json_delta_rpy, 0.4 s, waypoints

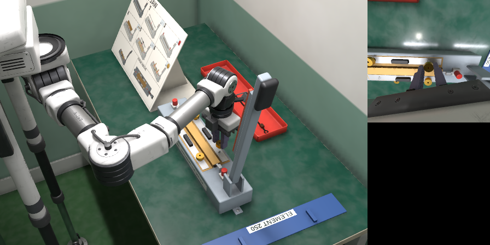R 677 -166 111, 0 1 -100, 41 -91 0, 24. Base. Camera 359 -1028 1055, 17 71 -69, 96 -27 -3

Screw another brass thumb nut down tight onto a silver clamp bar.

{"arm": {"position": {"x": 0.4, "y": -0.3, "z": -21.3}, "rotation": {"roll": 0.0, "pitch": 0.0, "yaw": -0.5}, "grip": 0.16}}
